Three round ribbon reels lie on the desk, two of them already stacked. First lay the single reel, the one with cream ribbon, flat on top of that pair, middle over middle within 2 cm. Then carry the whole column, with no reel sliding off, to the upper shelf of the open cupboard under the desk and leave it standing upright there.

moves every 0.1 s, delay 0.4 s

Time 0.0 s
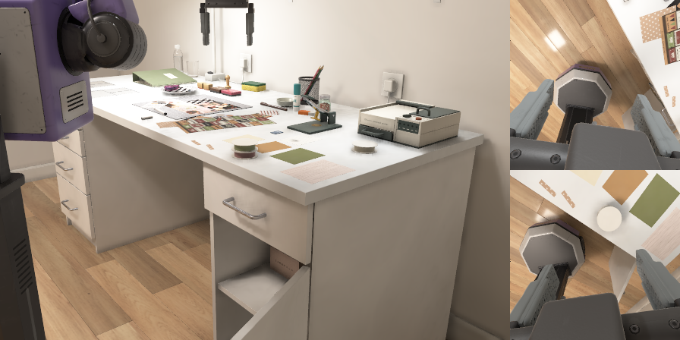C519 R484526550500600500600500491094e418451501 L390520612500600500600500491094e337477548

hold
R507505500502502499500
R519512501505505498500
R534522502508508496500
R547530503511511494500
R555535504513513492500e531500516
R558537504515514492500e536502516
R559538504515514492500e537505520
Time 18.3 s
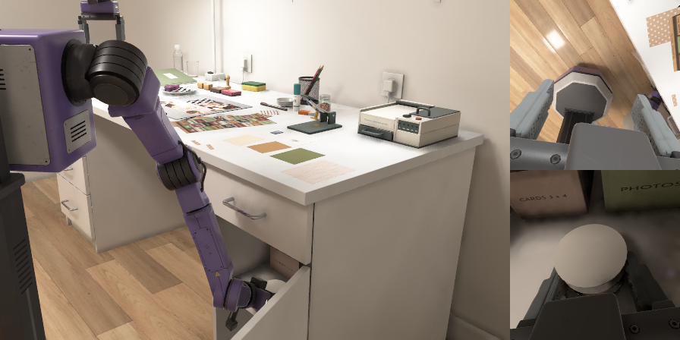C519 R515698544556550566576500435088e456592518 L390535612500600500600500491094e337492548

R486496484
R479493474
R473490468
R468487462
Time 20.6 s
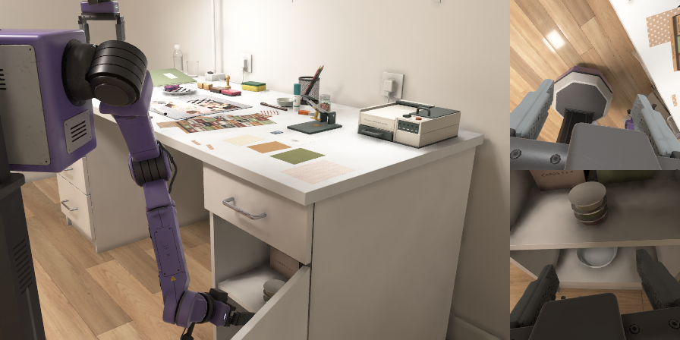C519 R491688516556550566576500435094e438592523 L390535612500600500600500491094e337492548

done
